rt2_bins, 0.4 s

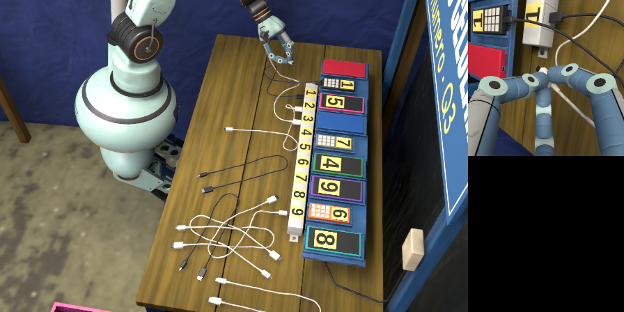R 441 40 103, 45 -54 -71, -48 52 -71, 4, tips 0 -6 143, 12 3 145, -12 3 145. Base. Camera 81 -1226 1232, 8 61 -78, 99 -15 -1

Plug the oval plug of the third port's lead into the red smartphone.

0 166 121 124 129 128 205 255 128 128 128 128 128 128 128 128 128 128 128 128
